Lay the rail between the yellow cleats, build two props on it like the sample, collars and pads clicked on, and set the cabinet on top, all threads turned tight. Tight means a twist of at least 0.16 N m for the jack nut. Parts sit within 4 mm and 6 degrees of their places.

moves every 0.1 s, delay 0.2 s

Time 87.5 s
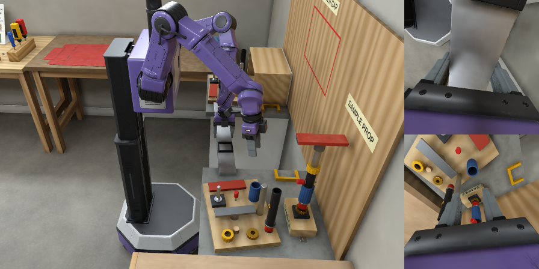C537 R550683472516598494538500592040e479580503 L532749579500600500600500501073e530622622

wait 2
L500498500
L501494500
L502485500
L507477500
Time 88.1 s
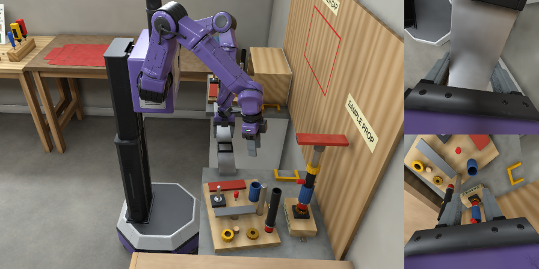C537 R550683472516598494538500592040e479580503 L532749579500600500600500501073e530622622

L523476499
L542478498500501500500
L559485497e512516527
L566489496499501500500e513523523
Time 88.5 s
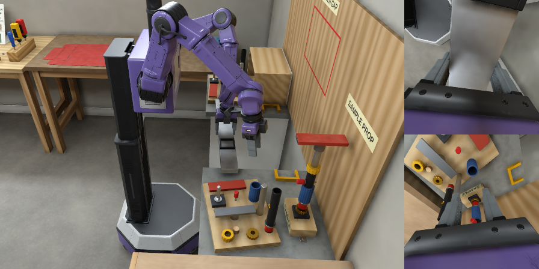C537 R550683472516598494538500592040e478580503 L538742578500600501600500500073e530620628

L569493497e513529517
L569493497499501499500
L568493497499501499500
L568493496499501499500
